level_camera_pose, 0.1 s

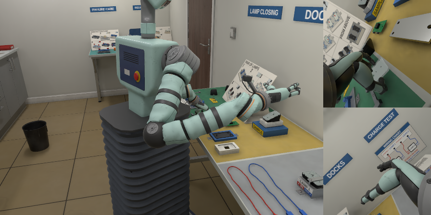R 402 290 861, 42 -5 91, 91 -5 -42, 81, tips 13 -10 103, 18 89 104, 3 90 105. L 215 650 1388, 0 98 20, -100 0 0, 27, tips 13 -13 90, 13 -67 91, 5 -37 56. Base. Camera 652, -2 38 92, 100 4 0
R600573465542495591591495458081t500500500i500500500m500500500 L554663597500598520400500500027t500500500i500500500m500500500 B500500500

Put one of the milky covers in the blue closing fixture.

R600572465 L554663596500600510400500500012t500497499i500504499m500500499
